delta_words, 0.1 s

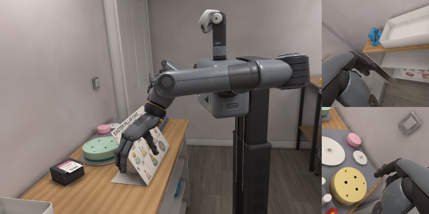R -75 419 1851, -8 99 13, -99 -6 -13, 71, tips 17 -13 122, 29 105 124, 6 44 80, -13 40 78. L -94 345 651, 0 100 0, 85 0 52, 96, tips 17 13 122, 29 -106 123, 6 -107 125, -18 -107 121. Base. Camera 671, -2 29 96, 100 8 0

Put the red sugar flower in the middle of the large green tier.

R right 0 close 1t500500500i500500500m500499495r500499492 L right 0
